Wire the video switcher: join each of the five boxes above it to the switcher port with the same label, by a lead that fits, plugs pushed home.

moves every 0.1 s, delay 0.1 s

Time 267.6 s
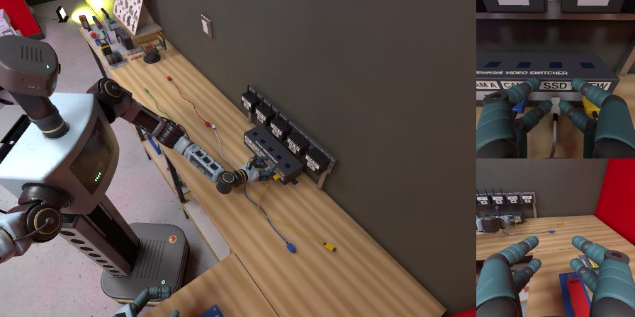C552 R457694286586521547548500412044t519470631i519530631m481529631r481470631e364621263 L530737428578527557559500419040t519528630i519472631m481488630r481512630e429704443

L508500508t500500501
Lt500500502i500499502
hold
Lt500502502
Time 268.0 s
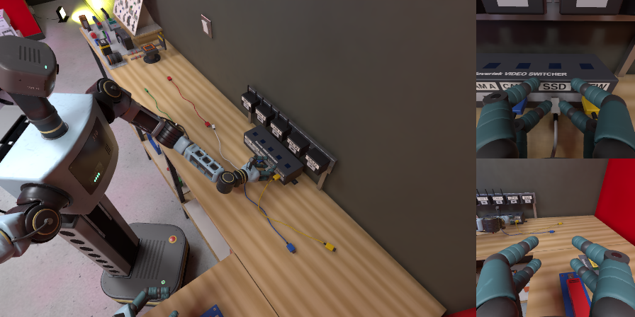C552 R456694286586520547548500412044t519470631i519530631m481529631r481470631e364621263 L530736428578526556558500419039t518528631i519472631m481488630r481511630e430704443

Lt501502502
L508502509t501503501i500498501
hold
hold
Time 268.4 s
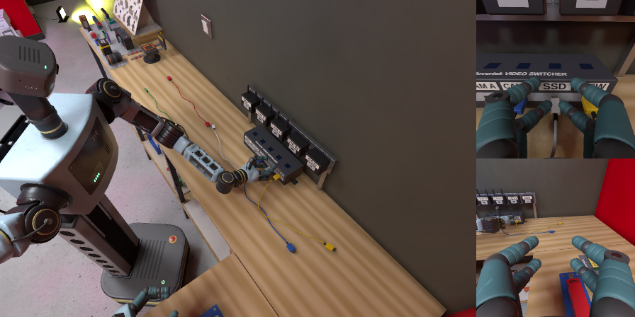C552 R456694286586520547548500412044t519470631i519530631m481529631r481470631e364621263 L530736428579526556558500419039t518528632i519472632m481488630r481512630e430704444

hold
hold
L505502506499499500500
L502501504500499499500
L499501501e502499500
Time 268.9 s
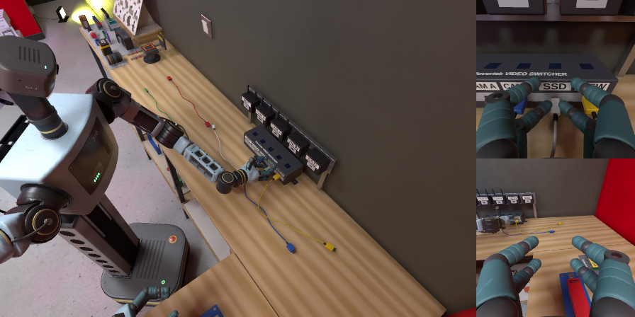C552 R457694286586520547548500412044t519470631i519530631m481529631r481470631e364621263 L530736428579526556558500419039t519528632i519472632m481488630r481512630e429704444

L496501499t500500499i500499499
Lt499499498
hold
hold
